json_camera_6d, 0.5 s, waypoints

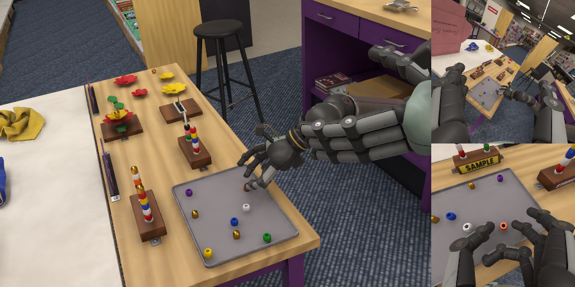R 85 88 1022, -67 60 44, 3 -57 82, 29, tips 0 -24 145, 23 49 147, 0 23 147, -23 -22 98. L 162 -57 494, -61 -22 76, 61 -75 27, 126, tips 0 76 145, 23 -74 147, 0 -74 147, -23 -74 147. Base. Camera 668, -12 -84 -53
{"right": {"position": [0.085, 0.088, 1.022], "rotation": [-0.745, -0.563, -0.358, 0.033, -0.567, 0.823], "gripper": 0.029, "thumb": [0.000, -0.024, 0.145], "index": [0.023, 0.049, 0.147], "middle": [0.000, 0.023, 0.147], "ring": [-0.023, -0.022, 0.098]}, "left": {"position": [0.162, -0.057, 0.494], "rotation": [-0.509, -0.629, -0.588, 0.605, -0.747, 0.275], "gripper": 0.126, "thumb": [0.000, 0.076, 0.145], "index": [0.023, -0.074, 0.147], "middle": [0.000, -0.074, 0.147], "ring": [-0.023, -0.074, 0.147]}, "base": [0.000, 0.000, 0.000]}

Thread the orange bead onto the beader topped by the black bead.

{"right": {"position": [0.084, 0.103, 1.033], "rotation": [-0.744, -0.564, -0.358, 0.033, -0.566, 0.823], "gripper": 0.030, "thumb": [0.000, -0.024, 0.145], "index": [0.023, 0.049, 0.147], "middle": [0.000, 0.023, 0.147], "ring": [-0.023, -0.022, 0.098]}, "left": {"position": [0.162, -0.057, 0.494], "rotation": [-0.509, -0.629, -0.587, 0.606, -0.747, 0.275], "gripper": 0.126, "thumb": [0.000, 0.076, 0.145], "index": [0.023, -0.074, 0.147], "middle": [0.000, -0.074, 0.147], "ring": [-0.023, -0.074, 0.147]}, "base": [0.000, 0.000, 0.000]}
